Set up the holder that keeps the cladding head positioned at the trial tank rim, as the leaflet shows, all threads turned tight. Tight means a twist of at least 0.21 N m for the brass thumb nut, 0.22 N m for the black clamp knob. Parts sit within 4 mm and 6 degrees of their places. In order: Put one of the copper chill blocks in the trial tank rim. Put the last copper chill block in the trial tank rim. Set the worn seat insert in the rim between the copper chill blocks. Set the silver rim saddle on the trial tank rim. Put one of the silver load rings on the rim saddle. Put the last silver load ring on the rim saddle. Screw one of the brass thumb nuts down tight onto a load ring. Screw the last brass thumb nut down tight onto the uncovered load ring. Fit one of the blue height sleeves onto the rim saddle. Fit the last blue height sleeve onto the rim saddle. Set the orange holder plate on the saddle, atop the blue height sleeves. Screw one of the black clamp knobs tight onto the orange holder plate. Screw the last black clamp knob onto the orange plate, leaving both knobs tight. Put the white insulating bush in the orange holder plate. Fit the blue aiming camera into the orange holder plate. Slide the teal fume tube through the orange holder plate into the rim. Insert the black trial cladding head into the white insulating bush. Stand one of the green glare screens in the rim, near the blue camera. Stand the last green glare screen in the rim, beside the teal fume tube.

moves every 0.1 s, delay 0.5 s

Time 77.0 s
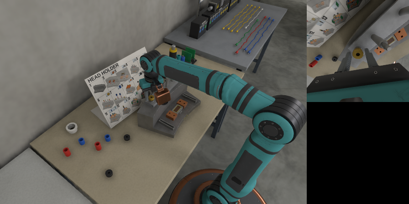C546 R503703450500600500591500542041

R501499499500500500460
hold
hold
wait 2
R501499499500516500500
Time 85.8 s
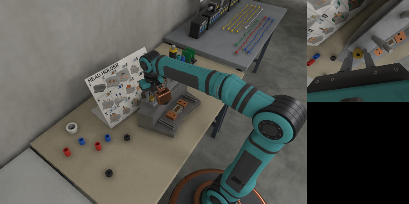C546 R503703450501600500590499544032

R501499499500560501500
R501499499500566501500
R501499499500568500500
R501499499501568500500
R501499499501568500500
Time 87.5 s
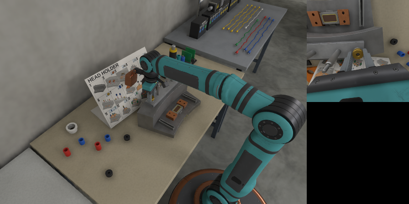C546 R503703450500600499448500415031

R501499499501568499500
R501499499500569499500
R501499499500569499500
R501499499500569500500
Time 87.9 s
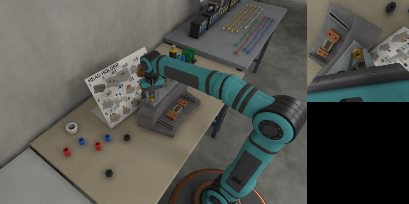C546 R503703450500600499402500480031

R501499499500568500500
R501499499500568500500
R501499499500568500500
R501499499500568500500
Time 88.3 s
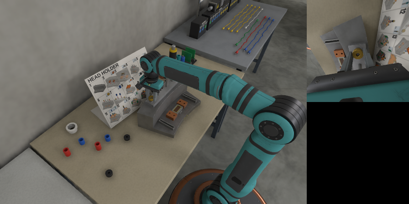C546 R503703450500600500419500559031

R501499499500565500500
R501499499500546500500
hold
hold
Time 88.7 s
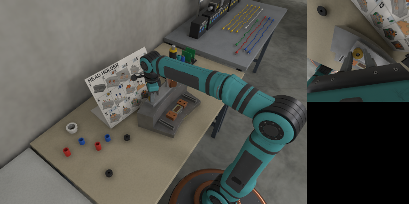C546 R503703450500600501488499599031

hold
hold
R501499499500500500510
hold
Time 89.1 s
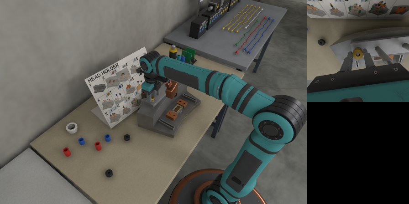C546 R503703450500600500553499585031

hold
hold
R501498500500496500500
R501498499500477500500
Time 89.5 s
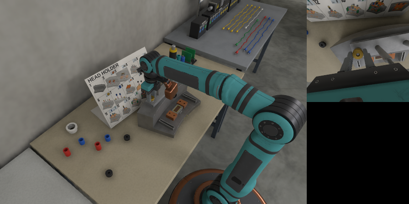C546 R503703450500600500556499583033

R501499499500456500500
R501499499500440500500
R501499500500434500500
R501499500500433500500
R500499499500433500500
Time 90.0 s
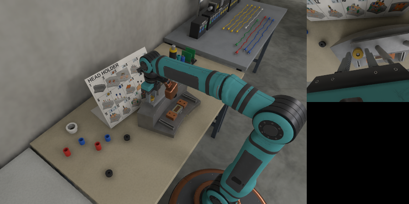C546 R503703450500600500553499585041

R500499499500433500500
R501499499500432500500
R501499499500432500500
R501499499500432500500
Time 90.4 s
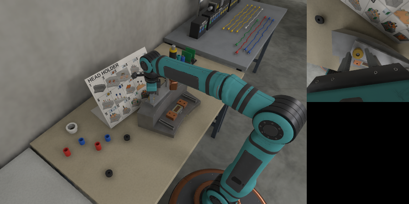C546 R503703450500600500487500599041

R501498499500433500500
R501498499500433501500
R501499499500433501500
R501499500500432501500
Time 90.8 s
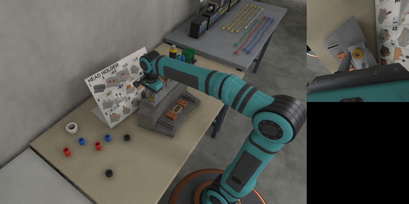C546 R503703450501600500419500559041

R501499500500432500500
R501499500500433500500
R501499499500433500500
R501499499500433500500
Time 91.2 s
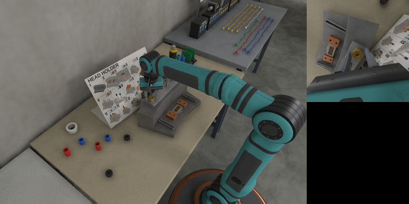C546 R503703450500600500402500482041

R501498499499432500500
R501498500499432500500
R501499500499433500500
R501499499500433500500
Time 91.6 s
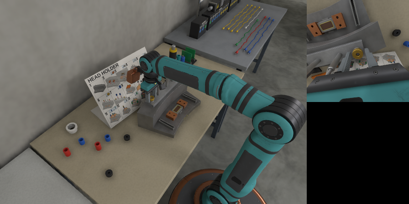C546 R503703450500600500446501416041

R501499499500433500500
R501499499500432500500
R501499500499432500500
R501499500499433500500
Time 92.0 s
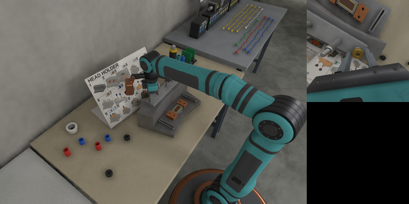C546 R503703450500600500524500403041

R500499500500433500500
R500499499500440500500
R501499499500451500500
R501499499500468499500
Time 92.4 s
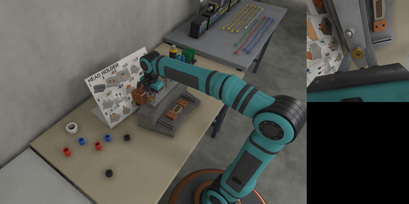C546 R503703450500600500587500450041

hold
hold
R501498499500499500500
hold
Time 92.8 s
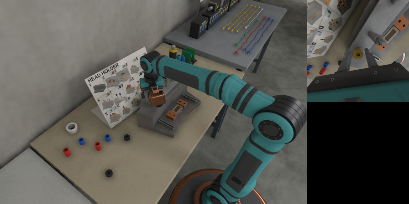C546 R503703450500600500597500525041

hold
hold
R501499499500500500460
hold
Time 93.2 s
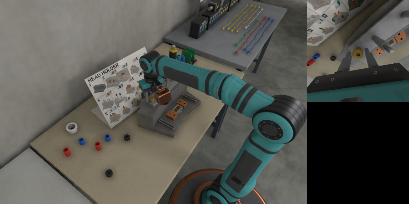C546 R503703450501600500590499544041

hold
hold
R501499500500504500500
R501499500500523500500
R501499500500545500500
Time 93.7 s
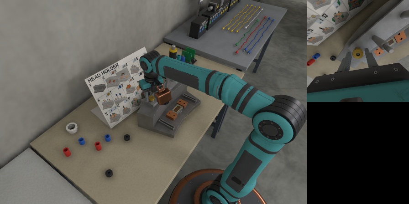C546 R503703450500600500590500544038

R501499499501561500500
R501499499501567500500
R501499499501568500500
R501499499500568500500
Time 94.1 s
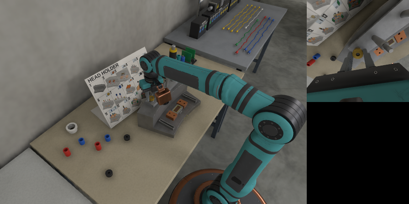C546 R503703450500600500591500542031

R501499499500568500500
R501499499500568500500
R501499499501568500500
R501499499501568500500
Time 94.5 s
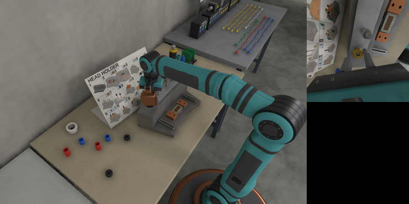C546 R503703450501600500596500473031

R501499499501569500500
R501499499501569500500
R501499499501568500500
R501499499501568500500
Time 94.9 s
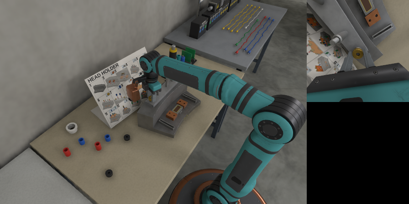C546 R503703450500600500546500411031

R501499499501568500500
R501499499501569500500
R501499499501569500500
R501499499501568499500
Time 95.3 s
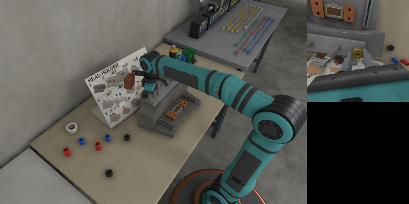C546 R503703450500600499466500406031

R501499499500568499500
R501499499500568499500
R501499499500568499500
R501499499500568499500
